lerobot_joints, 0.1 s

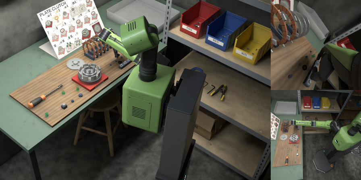R joints 25 46 65 -101 70, 410 -623 928, -25 1 -97, -16 -99 3, 16, tips 17 25 107, 17 69 107, 6 44 74, -10 40 67. Torso joints 766. Base. Camera -255 1018 2317, 24 -69 -69, -93 -36 4
{"j1.pos": 24.7, "j2.pos": 46.1, "j3.pos": 65.3, "j4.pos": -100.7, "j5.pos": 70.4, "grip.pos": 17, "thumb_x.pos": 16.9, "thumb_y.pos": 25.0, "thumb_z.pos": 106.8, "index_x.pos": 17.2, "index_y.pos": 68.7, "index_z.pos": 107.5, "middle_x.pos": 5.9, "middle_y.pos": 43.6, "middle_z.pos": 74.4, "ring_x.pos": -9.9, "ring_y.pos": 40.0, "ring_z.pos": 66.6, "t1.pos": 765.7, "forward.pos": 0.0, "left.pos": 0.0, "turn_left.pos": 0.0}

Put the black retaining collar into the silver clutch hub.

{"j1.pos": 25.0, "j2.pos": 46.6, "j3.pos": 66.4, "j4.pos": -102.1, "j5.pos": 69.9, "grip.pos": 17, "thumb_x.pos": 17.2, "thumb_y.pos": 24.7, "thumb_z.pos": 106.2, "index_x.pos": 17.2, "index_y.pos": 68.8, "index_z.pos": 107.5, "middle_x.pos": 5.9, "middle_y.pos": 43.6, "middle_z.pos": 74.6, "ring_x.pos": -9.9, "ring_y.pos": 40.0, "ring_z.pos": 66.8, "t1.pos": 739.5, "forward.pos": 0.0, "left.pos": 0.0, "turn_left.pos": 0.0}
